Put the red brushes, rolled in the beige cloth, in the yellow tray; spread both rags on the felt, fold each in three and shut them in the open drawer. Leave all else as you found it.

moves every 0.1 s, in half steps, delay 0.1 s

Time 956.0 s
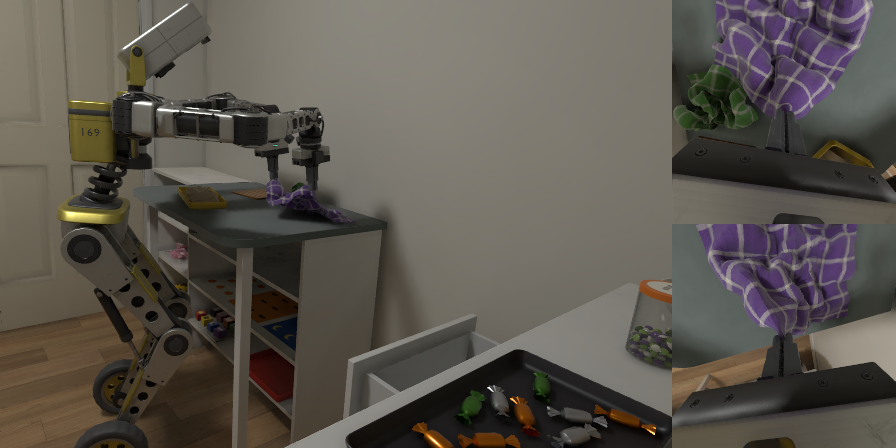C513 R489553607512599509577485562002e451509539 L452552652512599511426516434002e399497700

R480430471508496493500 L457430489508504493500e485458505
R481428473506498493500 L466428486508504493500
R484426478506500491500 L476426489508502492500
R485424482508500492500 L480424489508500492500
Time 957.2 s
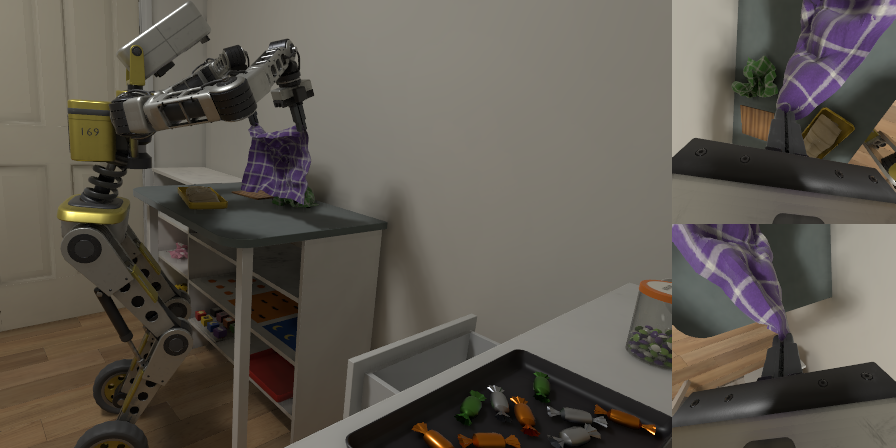C513 R479509594529593524571463560002e445492520 L436509645528593524429537440002e389468696

hold
hold
hold
hold
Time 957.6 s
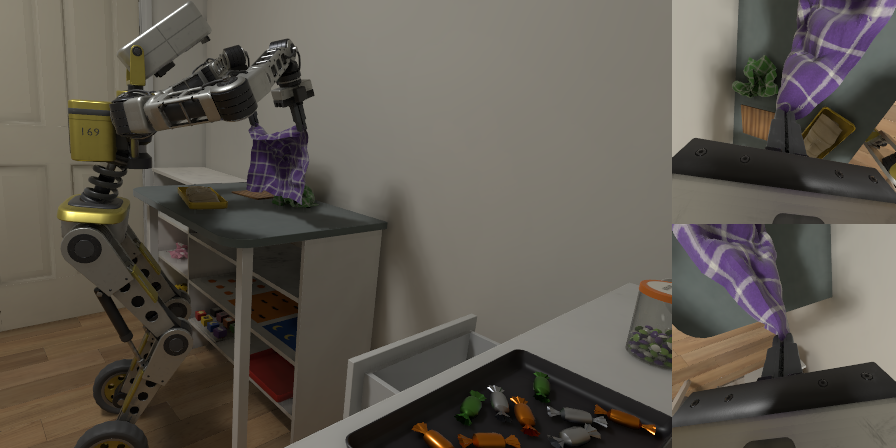C513 R480509594528593523571463560002e445492520 L436509645528593525429538440002e389468696

hold
hold
hold
hold
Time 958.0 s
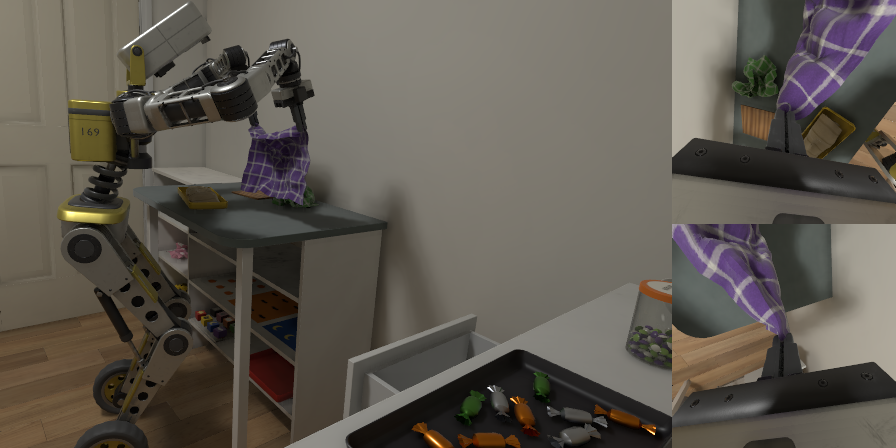C513 R480509594528593523571463560002e446492520 L436509645528593525429538440002e389468696

hold
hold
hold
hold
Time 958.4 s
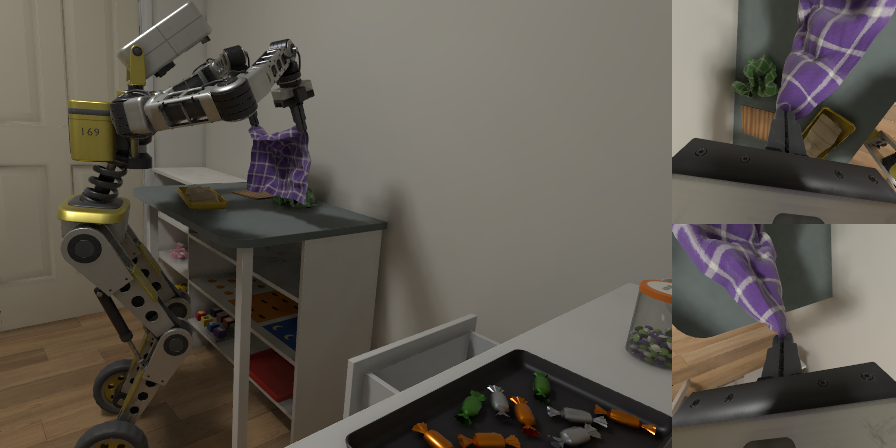C513 R480509594528593523571463560002e446492520 L436509645528593525429537440002e389468696

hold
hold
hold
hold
